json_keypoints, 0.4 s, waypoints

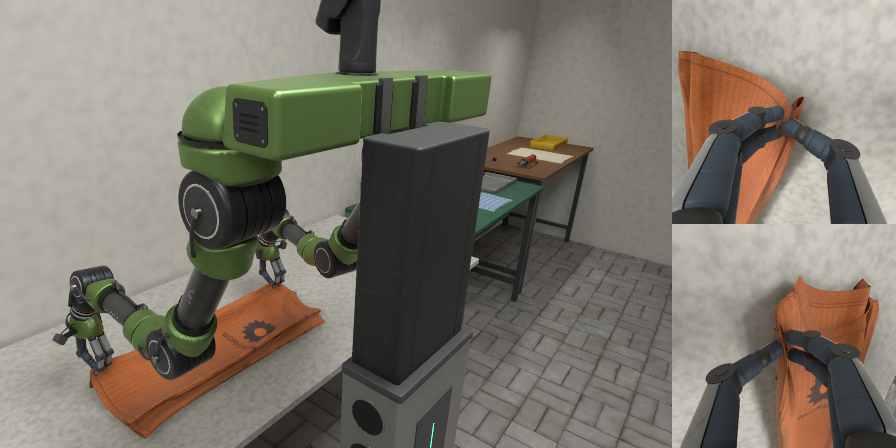R 622 -354 875, -27 -1 -96, -96 -5 27, 1, tips 0 -8 142, 12 9 145, -12 10 145. L 611 252 877, -25 -1 -97, 93 26 -25, 0, tips 0 5 141, 12 -8 144, -12 -7 144. Base. Camera -470 651 1670, 59 -72 -36, -76 -65 3
{"right": {"points": [654.5, -353.5, 990.3, 632.5, -353.7, 871.8, 612.2, -354.8, 877.5], "thumb": [0.0, -8.5, 142.1], "index": [11.5, 9.3, 144.6], "middle": [-11.5, 10.2, 144.8]}, "left": {"points": [641.1, 252.7, 992.7, 619.9, 254.4, 874.2, 601.3, 249.2, 879.2], "thumb": [0.0, 5.4, 140.8], "index": [11.5, -8.1, 144.2], "middle": [-11.5, -7.2, 143.6]}, "base": [0.0, 0.0, 0.000]}

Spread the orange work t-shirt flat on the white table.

{"right": {"points": [688.6, -352.9, 969.4, 663.8, -353.5, 851.6, 644.6, -354.3, 857.3], "thumb": [0.0, 16.0, 127.3], "index": [11.5, -11.1, 134.2], "middle": [-11.5, -11.6, 133.7]}, "left": {"points": [670.9, 253.4, 973.0, 651.8, 255.6, 854.1, 633.1, 250.1, 858.7], "thumb": [0.0, -16.0, 127.1], "index": [11.5, 11.2, 134.0], "middle": [-11.5, 11.4, 133.9]}, "base": [0.1, -0.4, 0.000]}
